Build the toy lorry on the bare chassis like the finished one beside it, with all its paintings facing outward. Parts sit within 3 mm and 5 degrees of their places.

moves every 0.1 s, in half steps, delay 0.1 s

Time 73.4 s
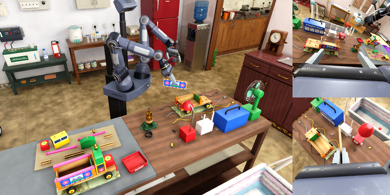C532 R557668560556582485475499403005e447597579 L563664660511540409408469475110e497593728

R594548561502458498500
R590554557500458498500
R586562557500458500500
R580572555500458500500
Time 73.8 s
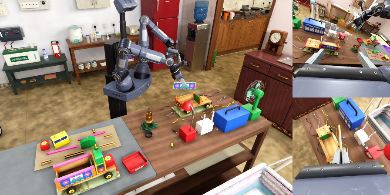C532 R577679572558582503506500400005e466605568 L564664660511540409408469475110e497593728

R572578548500460498500
R557580538500462498500
R543578531500466500500
R531570521500478500500
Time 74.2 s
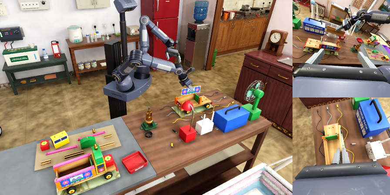C532 R592697583554582521537500407005e487624558 L564664660511540409408469475110e497593728

R520560513500490498500
R510542508
R504528506500500500500
hold
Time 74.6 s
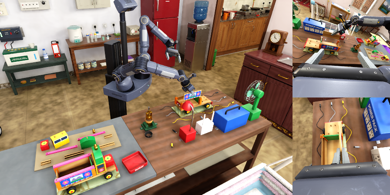C532 R596708585553582524541500409005e493631557 L563664660511540409408469475110e497593728

R500502500
hold
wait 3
R496498498
hold
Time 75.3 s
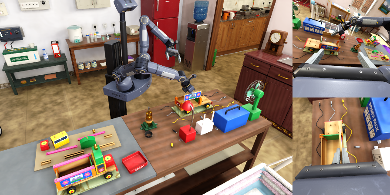C532 R596708585553582524541500409005e493631557 L564664660511540409408469475110e497593727

hold
hold
R496500500
R496506498500500502500
R498510496498500504500
